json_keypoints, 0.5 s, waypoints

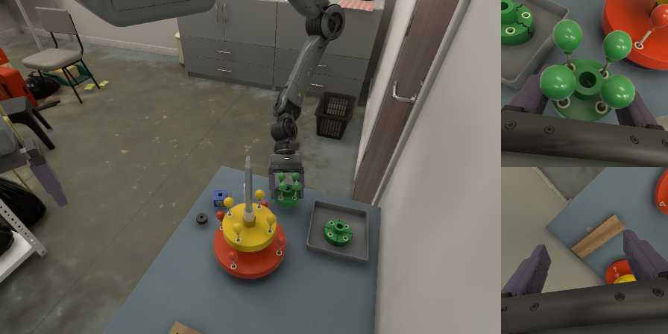R 376 -380 1149, 0 0 -100, 0 100 0, 94. L 353 163 799, 65 -49 -58, -60 -80 0, 77. Base. Camera 744 -276 1429, -59 45 -67, 61 79 -1
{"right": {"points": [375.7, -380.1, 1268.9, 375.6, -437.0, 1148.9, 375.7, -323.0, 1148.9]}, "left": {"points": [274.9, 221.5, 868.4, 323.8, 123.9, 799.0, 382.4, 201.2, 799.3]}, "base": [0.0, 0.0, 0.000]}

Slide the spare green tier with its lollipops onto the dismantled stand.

{"right": {"points": [375.9, -379.9, 1269.0, 375.9, -436.9, 1149.0, 376.0, -322.9, 1149.0]}, "left": {"points": [327.4, 199.8, 1048.3, 324.9, 91.6, 979.6, 407.6, 127.4, 979.4]}, "base": [-0.2, 0.0, 0.000]}
